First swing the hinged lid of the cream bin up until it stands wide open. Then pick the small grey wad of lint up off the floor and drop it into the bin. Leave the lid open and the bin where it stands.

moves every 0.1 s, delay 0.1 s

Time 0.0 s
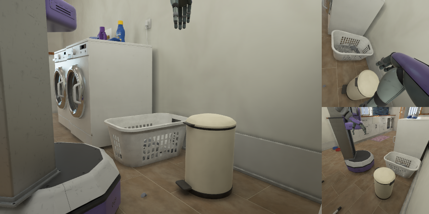C508 R515448470500600500514500599093t515490622i521603619m504605623r487605619l472601598e489398446

hold
Rm500499500
Ri498500500m500485501r500493502l500498501
Ri496500500m500461494r500464501l501481507
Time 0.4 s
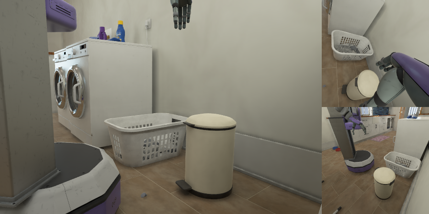C508 R515448470500600500514500599093t515490622i521603619m504604623r487605619l472601598e489398446

Ri495500500m501442477r501442485l504457503
Rm502448466r503438464l509439482
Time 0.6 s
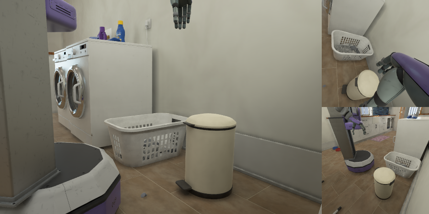C508 R515448470500600500514500599086t515490622i519603619m504579622r487584623l472591603e489398446

Rm502469470r504460461l509451468
Ri499500500r503483471l507473470
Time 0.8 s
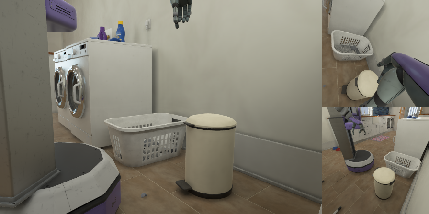C508 R515448470500600500514500599068t515490622i516603619m505543599r490541599l477548596e489398446

Rm501497493r501497489l503492483
Rr500499495
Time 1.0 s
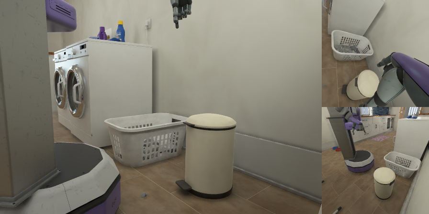C508 R515448470500600500514500599065t515490622i516603619m506537589r491532582l481534575e489398446

Rr500499497
R500503501l501500499
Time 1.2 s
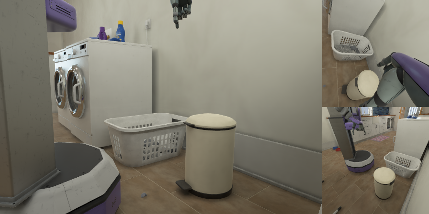C508 R515448470500600500514500599065t515490622i516603619m506537587r491532580l481532572e489398446

R500507501l501500499e500507500
R499510500e500511500
